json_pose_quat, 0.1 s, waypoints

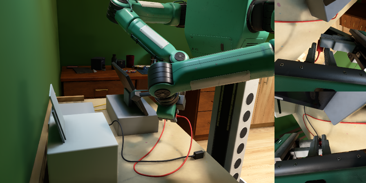R 506 164 93, 56 44 -70, -55 -43 -72, 9. L 498 188 90, -61 -36 -71, -57 -43 70, 21. Camera 988 694 372, -53 -80 -28, -84 55 4
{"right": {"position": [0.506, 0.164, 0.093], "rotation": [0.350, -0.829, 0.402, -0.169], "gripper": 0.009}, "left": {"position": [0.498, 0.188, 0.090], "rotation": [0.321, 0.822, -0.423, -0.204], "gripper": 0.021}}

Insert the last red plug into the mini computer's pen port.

{"right": {"position": [0.507, 0.165, 0.093], "gripper": 0.000}, "left": {"position": [0.497, 0.188, 0.090], "gripper": 0.000}}
